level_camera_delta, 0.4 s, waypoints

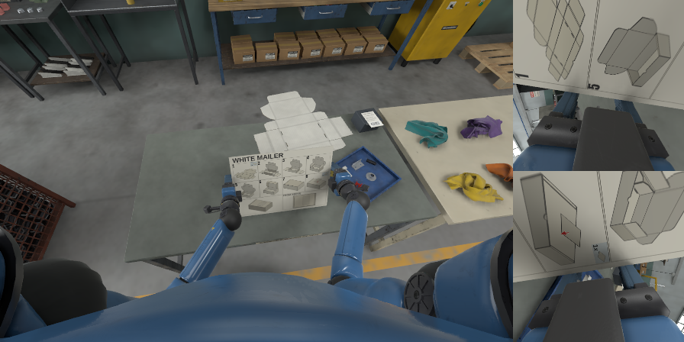R 329 782 480, -12 50 86, -7 -86 50, 66. L -116 781 415, -13 50 86, 7 87 -50, 66. Base. Head 0 58. Camera 915, 0 85 53, 100 0 0

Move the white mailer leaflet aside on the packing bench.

R492499497500500501500 L507499499500502500500 B500500500
